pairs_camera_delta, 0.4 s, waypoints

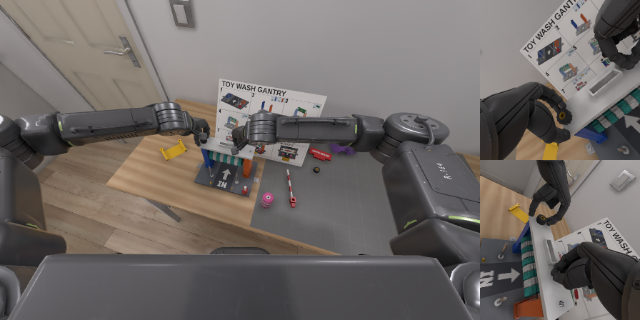R -1 -44 576, 0 54 84, -48 -74 48, 0, tips 12 38 103, 20 41 104, 5 41 104, -8 36 47, -18 35 43. L -137 -78 596, 0 55 83, -27 80 -53, 33, tips 5 -13 104, 20 -58 105, 6 -59 105, -9 -36 47, -19 -35 43. Base. Head 0 56. Camera 624, 0 -55 -83

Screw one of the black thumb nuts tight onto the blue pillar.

R: position x=+1 y=+6 z=+9 rotation rx=-0.5 ry=+0.4 rz=-0.2 thumb thumb_x=+1 thumb_y=+9 thumb_z=-3 index index_x=-1 index_y=-3 index_z=-1 middle middle_x=+0 middle_y=-4 middle_z=-2 ring ring_x=+0 ring_y=+0 ring_z=+0 little little_x=+0 little_y=+0 little_z=+0 | L: position x=-1 y=+0 z=+2 rotation rx=-0.1 ry=+0.1 rz=+0.1 grip=-4 thumb thumb_x=+6 thumb_y=-5 thumb_z=+1 index index_x=+0 index_y=-1 index_z=+0 middle middle_x=+0 middle_y=-1 middle_z=+0 ring ring_x=+0 ring_y=+1 ring_z=+5 little little_x=+0 little_y=+2 little_z=+5
